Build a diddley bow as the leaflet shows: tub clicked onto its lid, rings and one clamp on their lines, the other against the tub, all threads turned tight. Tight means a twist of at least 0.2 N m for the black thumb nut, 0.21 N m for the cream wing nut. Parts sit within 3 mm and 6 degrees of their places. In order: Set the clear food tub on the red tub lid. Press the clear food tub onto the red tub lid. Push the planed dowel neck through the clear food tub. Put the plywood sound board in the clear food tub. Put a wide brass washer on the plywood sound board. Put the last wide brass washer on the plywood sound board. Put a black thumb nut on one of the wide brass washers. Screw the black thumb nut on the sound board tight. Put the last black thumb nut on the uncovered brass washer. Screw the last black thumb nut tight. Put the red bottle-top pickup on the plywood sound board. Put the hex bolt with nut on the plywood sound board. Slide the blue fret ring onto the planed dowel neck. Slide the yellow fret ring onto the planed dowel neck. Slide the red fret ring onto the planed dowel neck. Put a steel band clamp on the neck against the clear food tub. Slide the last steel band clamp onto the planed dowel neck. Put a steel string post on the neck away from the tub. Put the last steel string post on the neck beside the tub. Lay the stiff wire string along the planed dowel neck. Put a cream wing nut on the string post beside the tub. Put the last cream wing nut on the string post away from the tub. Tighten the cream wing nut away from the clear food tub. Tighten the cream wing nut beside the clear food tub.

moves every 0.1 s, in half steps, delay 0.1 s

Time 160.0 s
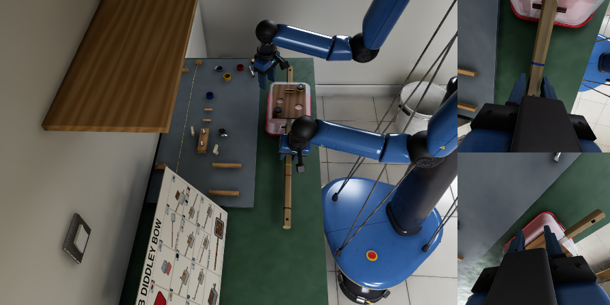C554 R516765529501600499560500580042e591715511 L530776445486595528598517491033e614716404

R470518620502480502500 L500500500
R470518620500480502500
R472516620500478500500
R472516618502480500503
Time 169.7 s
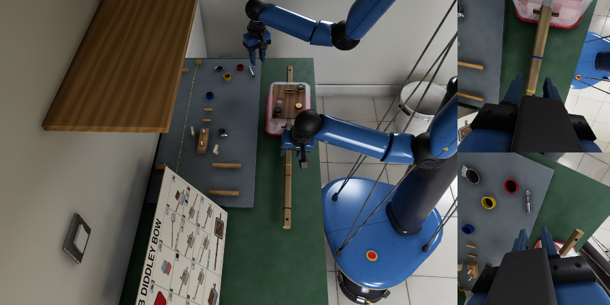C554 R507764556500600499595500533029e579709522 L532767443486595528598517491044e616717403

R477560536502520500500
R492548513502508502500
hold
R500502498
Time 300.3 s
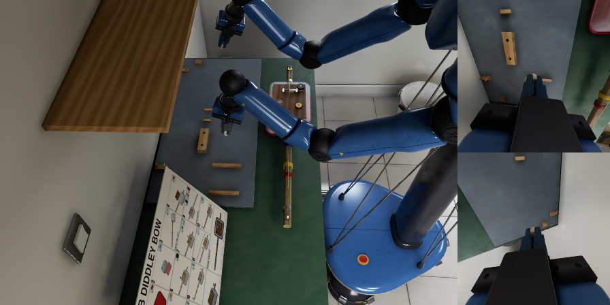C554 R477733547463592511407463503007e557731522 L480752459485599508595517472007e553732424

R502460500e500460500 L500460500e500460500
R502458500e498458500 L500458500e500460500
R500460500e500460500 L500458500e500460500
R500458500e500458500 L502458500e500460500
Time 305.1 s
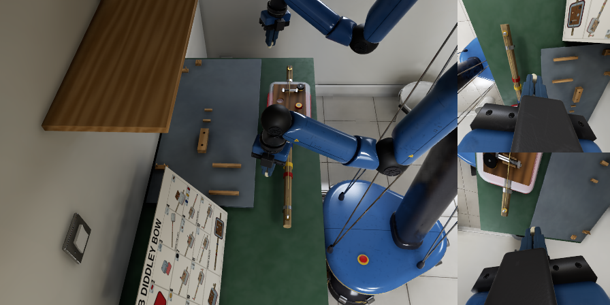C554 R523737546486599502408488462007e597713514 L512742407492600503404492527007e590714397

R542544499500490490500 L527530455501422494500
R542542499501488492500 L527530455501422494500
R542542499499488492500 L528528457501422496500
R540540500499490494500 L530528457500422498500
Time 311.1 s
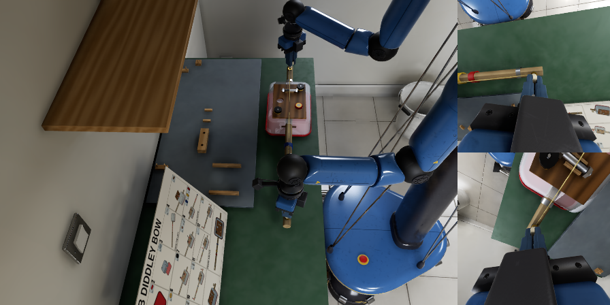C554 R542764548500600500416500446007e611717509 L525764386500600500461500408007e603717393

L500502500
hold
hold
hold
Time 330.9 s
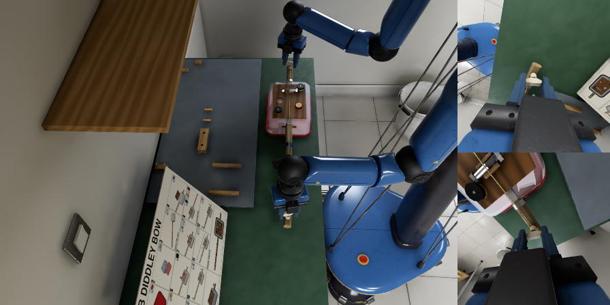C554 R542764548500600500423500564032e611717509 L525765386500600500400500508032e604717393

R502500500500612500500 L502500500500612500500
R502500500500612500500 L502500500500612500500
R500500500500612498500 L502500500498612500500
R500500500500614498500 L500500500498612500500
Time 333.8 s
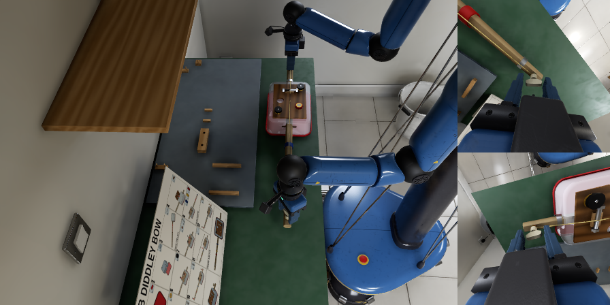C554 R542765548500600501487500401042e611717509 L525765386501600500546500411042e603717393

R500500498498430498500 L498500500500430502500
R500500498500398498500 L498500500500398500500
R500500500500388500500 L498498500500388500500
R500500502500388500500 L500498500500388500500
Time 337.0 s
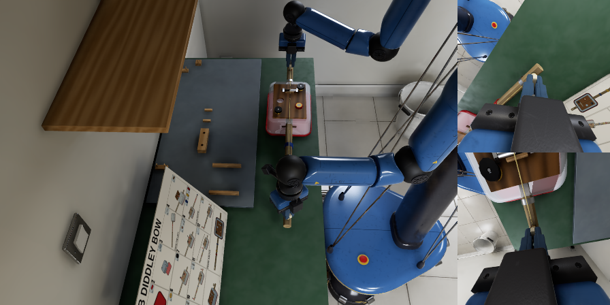C554 R542765548500600500401500513007e611717509 L525765386501600500411501454007e603717393

hold
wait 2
R500500500500538500500 L502500500500538502500
R500498500500578500500 L502500500500578502500
R500498500500592500500 L502500500500592502500
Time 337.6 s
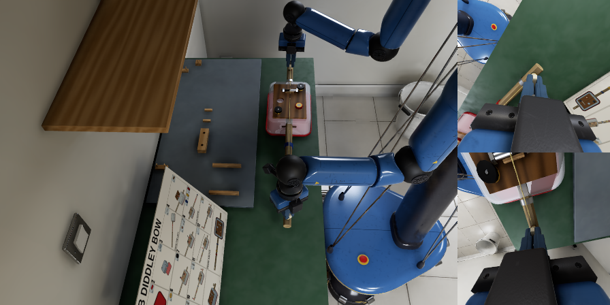C554 R542765548500600500405500533007e611717509 L525765386500600500404500473007e604717393

R500500500500592500500 L500498500500592500500
R500500500500590500500 L500498500500590500500
R500500500500590500500 L500500500500590500500
R500498500500592500500 L500500500500592500500
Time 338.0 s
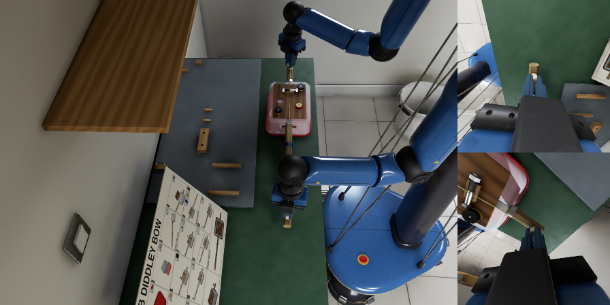C554 R542765548500600500448500586007e611717509 L525765386500600500409500541007e604717393

R500500500500592500500 L500500500500592500500
R500500500498592500500 L500500500500592500500
R502500500498586500500 L502500500500586500500
R502500500500552500500 L500500500500552500500
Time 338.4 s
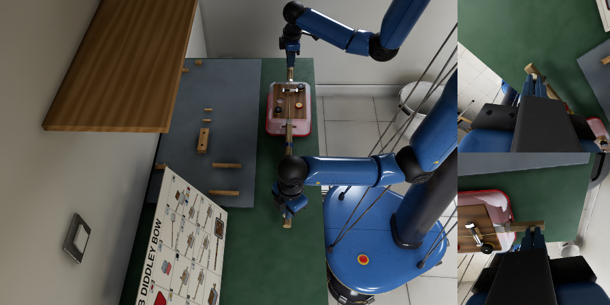C554 R542765548500600500515500599007e611717509 L525765386500600500456500590007e604717393

R500500500500514500500 L500498500500514500500
R500500500500478500500 L502498500500478500500
R500498500500456500500 L502500500500456500500
R502498500500466500500 L500500500500466500500
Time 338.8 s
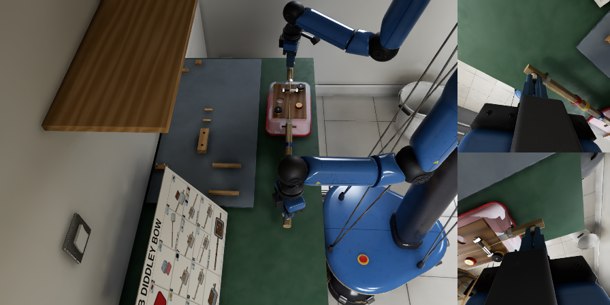C554 R542765548500600500523500597007e611717509 L525765386500600500463500593007e604717393

R500500500500484500500 L500500500500484500500
R501500504 L499500496
R501500508 L499500492
L499500492
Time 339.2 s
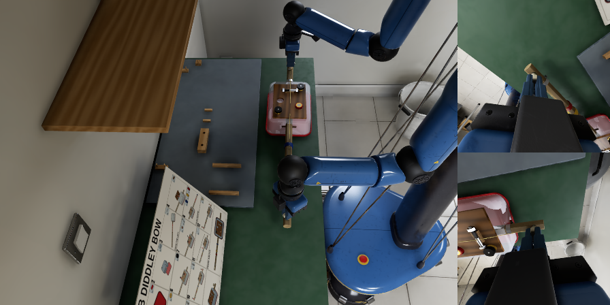C554 R542765548500600499506501600007e611717509 L525765385500600501448499585007e604717393

hold
hold
R502502512506548497500 L500500488496548501500
R502502514506596497500 L499500484494596501500
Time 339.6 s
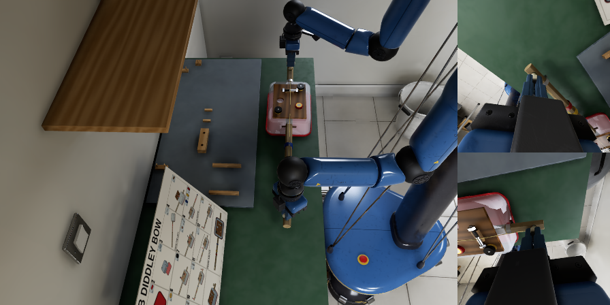C554 R542765548500600498511502599007e611716509 L525765385500600501452499588007e604717393

R502502514508614497500 L499500484494612501500
R502502514508616497500 L498500484494612501500
R502502514506616497500 L498500484494612501500
R500502512506612497500 L498502486496610501500
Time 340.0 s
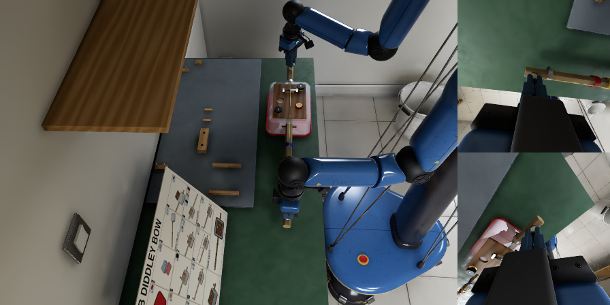C554 R542765548501600498581500559007e610716510 L525765385499600501533499594007e604717393

R500502510506590497500 L500502488496588501500
R499502508504566499500 L499502492496564503500
R501502506504554499500 L499500494498554502500
R501502504502552498500 L499502496498554502500
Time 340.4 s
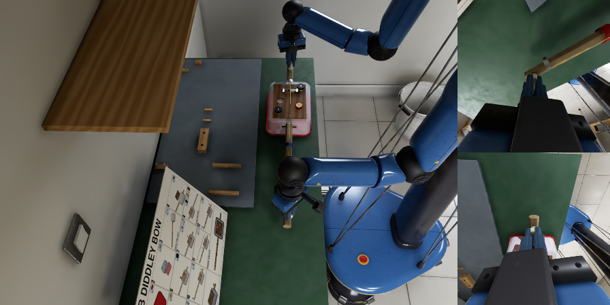C554 R542765548501600499600499507007e610716510 L525765385500600501578500563007e604717393

R498502502502552498500 L499502496498554500500
R498502502502550498500 L499502496498550500500
R500502502500538500500 L499502496498538502500
R501502504500526500500 L499502496498528502500
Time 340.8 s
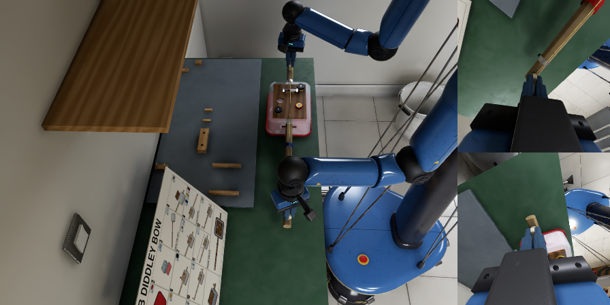C554 R542765548501600499594499467007e610716509 L525765385500600501596500527007e604717393

R499502504500520500500 L499502496498522500500
R499502504500518498500 L499502496500520500500
R499502504500518498500 L499502496500520500500
R499502504500518500500 L499502496500520500500
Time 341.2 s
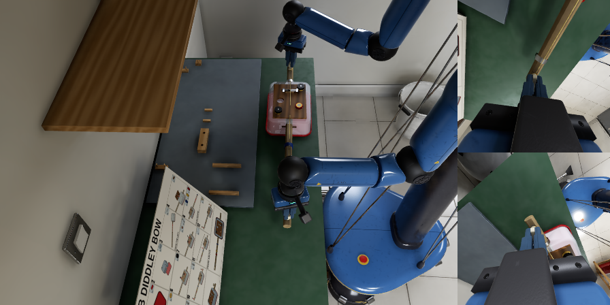C554 R542765548501600499589498454007e610716510 L525765385500600501599500514007e604717393

R499502504500518500500 L499502496500520502500
R499502504500518500500 L499502496500520502500
R499502504500518500500 L499502496500520500500
R499502504500520500500 L499502496500522500500
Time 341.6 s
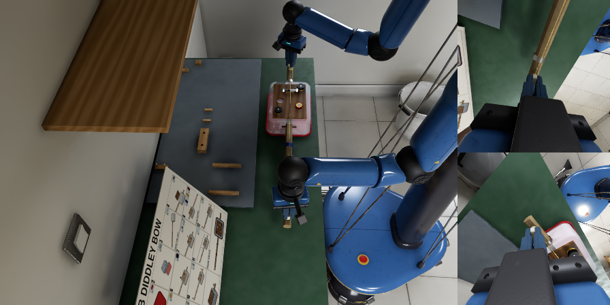C554 R542765548501600499582499443007e610716509 L525765385499600501600501501007e604717393

R499502504500520500500 L499502496500522500500
R499502504500518500500 L499502496500520500500
R499502504500518500500 L499502496500520500500
R499502504500518500500 L499502496500520502500
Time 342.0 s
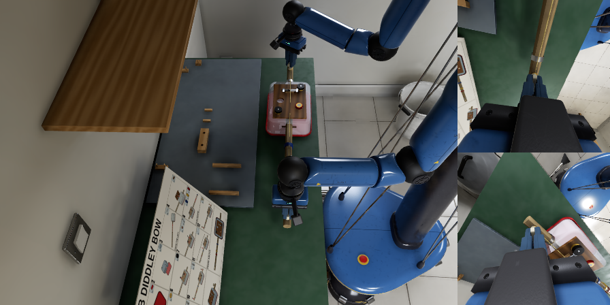C554 R542765548501600499574499433007e610716509 L525765385500600501599500489007e604717393

R499502504500518500500 L499502496500522502500
R499502504500518500500 L499502496500522500500
R499502504500518500500 L499502496500520500500
R499502504500518500500 L499502496500520500500
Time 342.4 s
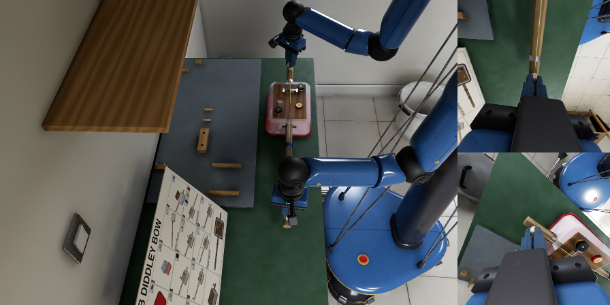C554 R542765548501600499565499424007e611717509 L525765385499600501597501476007e604717393

R499502504500518500500 L501502496500522500500
R499502504500520500500 L501502496500522500500
R499502504500520500500 L501502496500522500500
R499502504500518500500 L499502496500522500500
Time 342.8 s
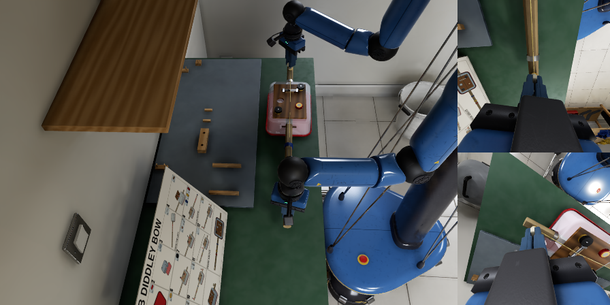C554 R542765548501600499556499417007e611717509 L525765385499600501594501465007e604717393

R499502504500518500500 L499502496500522500500
R499502504498518500500 L499502496500522500500
R499502504498518500500 L501502496500522500500
R499502504500518500500 L501502496500522500500
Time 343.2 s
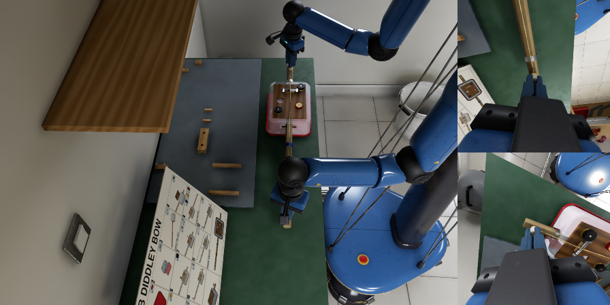C554 R542765548501600498544498410007e611716509 L525765385499600501588501452007e604717393

R499500504500520500500 L501502496500522500500
R499500504500520500500 L499502496500522500500
R500500500500500500500 L500500500500500500500
hold
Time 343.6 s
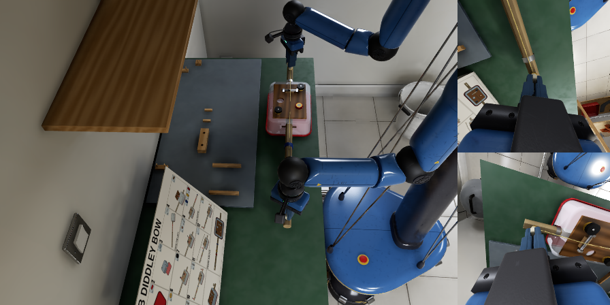C554 R542765548500600499534499406007e611717509 L525765385500600501582501443007e604717393

hold
hold
hold
R500500498500508500500 L500500502500506500500
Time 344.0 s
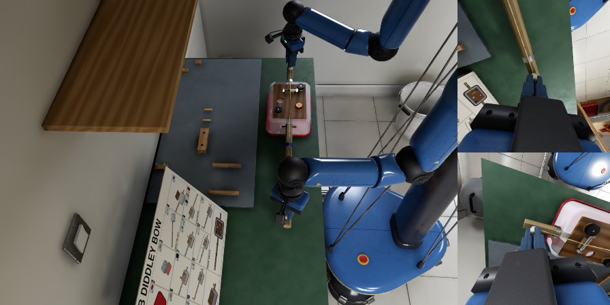C554 R542765548500600499536499407007e611717509 L525765385500600501583501445007e604717393

R500500498500516500500 L498500502498514500500
R498500498500520500500 L500502502498522500500
R498500498500520500500 L500502502498524500500
R498500498500512500500 L500502502498518500500
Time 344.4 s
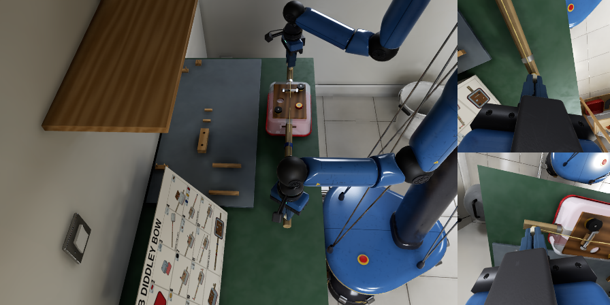C554 R542765548500600500524500403007e611717509 L525765385500600501578501437007e603717393

hold
hold
R498502498500520500500
R498502498500540500500
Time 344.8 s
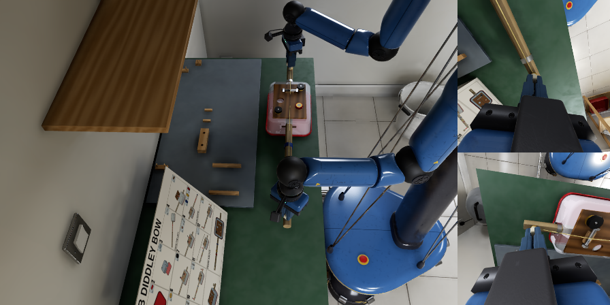C554 R542765548500600500520500402007e611717509 L525765385500600501576501435007e603717393

R498502498500548500500
R498502498500544500500
R498500498500528500500
hold
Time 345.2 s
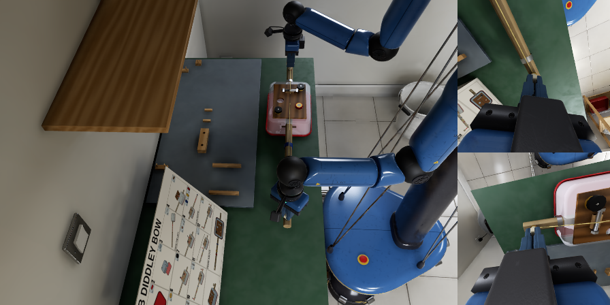C554 R542765548500600500489500401007e611717509 L525765385500600501576500435007e603717393

hold
R500502498498502500540 L500500502
R500502498498502500540
R500500498500502500540
R500500498500500500540
R500500498498500500540
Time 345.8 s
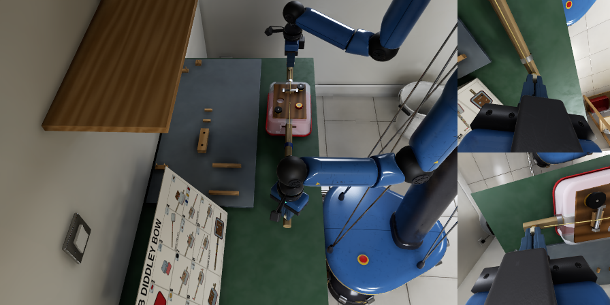C554 R542765548500600500487500401018e611717509 L524765385500600501576501435007e604717393

R500500500498500500527
hold
hold
hold
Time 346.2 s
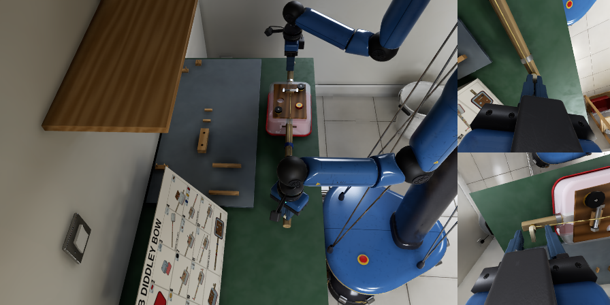C554 R542765548500600499487499401052e611717509 L524765385500600501575501434007e604717393

R500500500
R500500500500494500500
R500500500500458500500
R502498500500418500500
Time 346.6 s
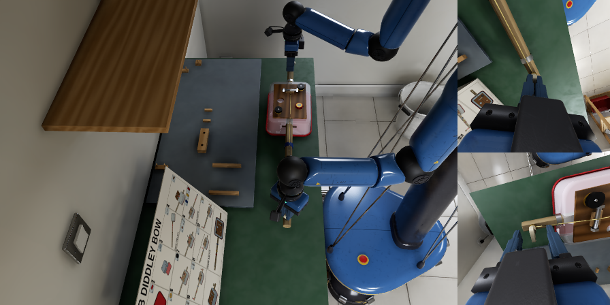C554 R542765548500600499493499400052e611717509 L524765385500600501575501434007e604717393

R502498500500400500500
R500500500500398500500
R500500500500398500500
R500500500500398500500
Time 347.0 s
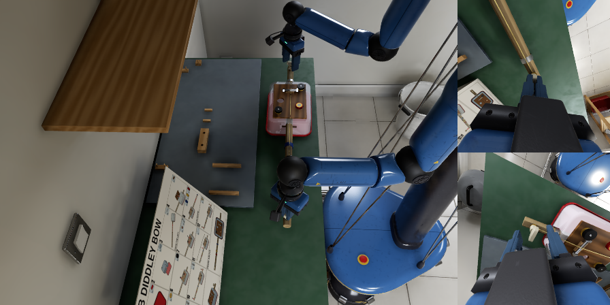C554 R542765547500600500563499422052e611717509 L525765385500600501575501434007e604717393

R500500500500398500500
R500500500500396500500
R500500500500396500500
R502500502500398500500
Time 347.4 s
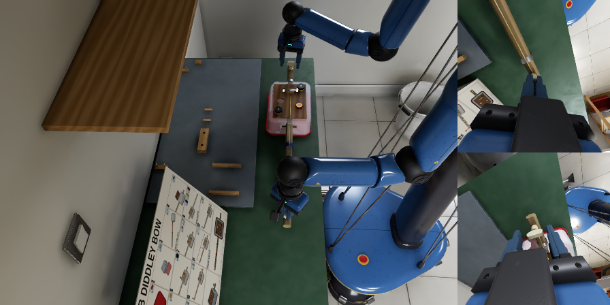C554 R542765547501600500599499490052e611717509 L525765385500600501575501434007e604717393

R502500502500398500500
R500498500500398500500
R500498500500398500500
R500500500500398500500
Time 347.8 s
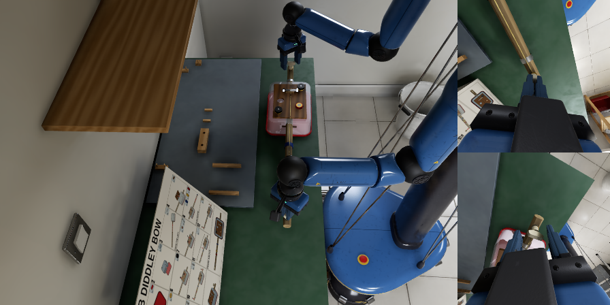C554 R542765548500600500584499555052e611717509 L525765385500600501575501434007e604717393

R500500500500398500500
R502500500500404498460
R502500500500440498460
R500500500500480500460
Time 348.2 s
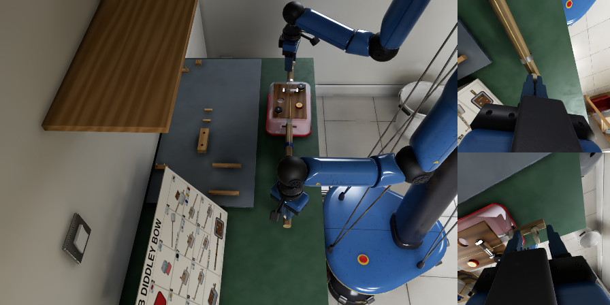C554 R542765547501600501517499599052e611717509 L525765385500600501575501434007e604717393

hold
R500500500500500500462
hold
L500500502
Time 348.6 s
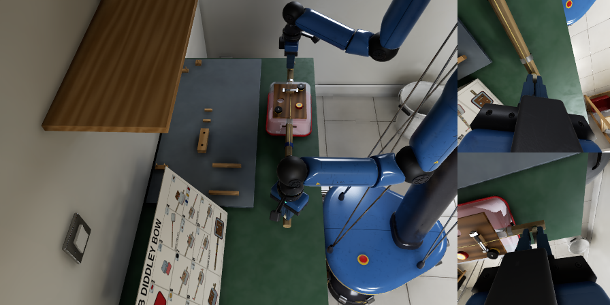C554 R542765548500600501513499599010e611717509 L525765385500600500575501434007e604717393

hold
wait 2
R502498498498524500500
R501498496498546502500
R501498496498556502500
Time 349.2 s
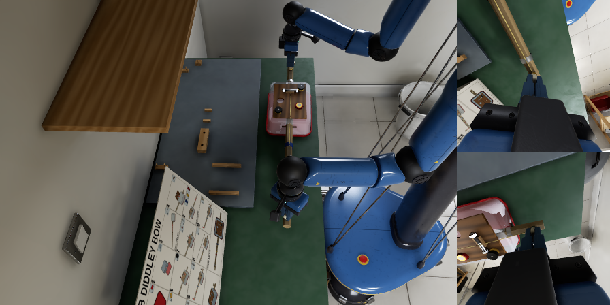C554 R542765548500600501525499597007e611717509 L524766385500600500575501434007e604717393

R499498496498558500500
R499498496498558500500
R499498494498554500500
R499498494498542502500
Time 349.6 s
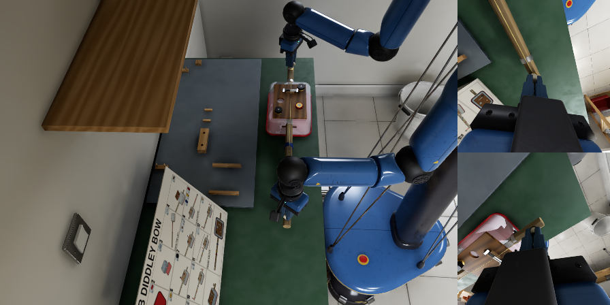C554 R542765548500600500561500579007e611717509 L524766385500600500575501434007e604717393

R499498494498530502500
R499498494500524500500
R499498494500522500500
R499498494500520500500
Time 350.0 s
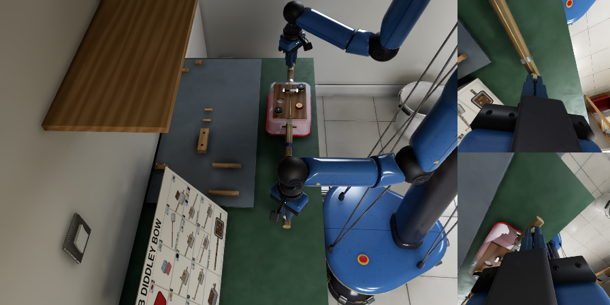C554 R542765548500600500576500565007e611717509 L524766385500600500575501434007e604717393

R499500494498522502500
R499500494498522502500
R499498494500522500500
R499498494500522500500
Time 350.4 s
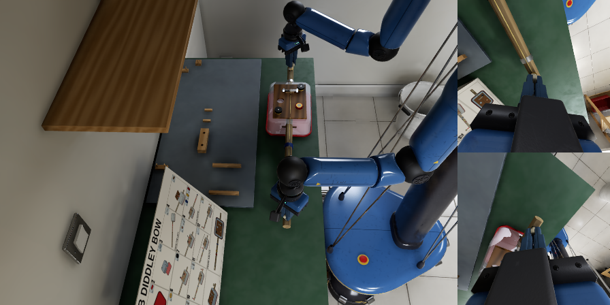C554 R542765548500600500584500555007e611717509 L524765385499600500575501434007e604717393

R499500494500522500500
R499500494500522502500
R499498494500526502500
R499498494500538500500
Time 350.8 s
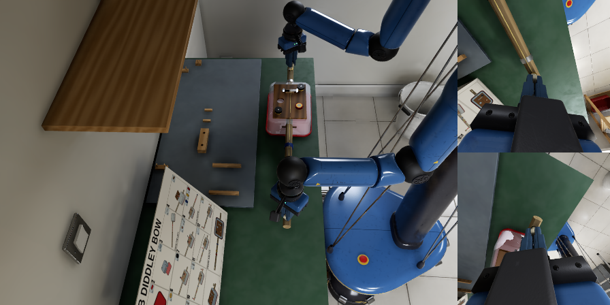C554 R542765548500600500591500542007e611717509 L524765385499600500575501434007e604717393

R499500494500552500500
R499500494500558500500
R500500500500494500500 L500500500500500500500
hold
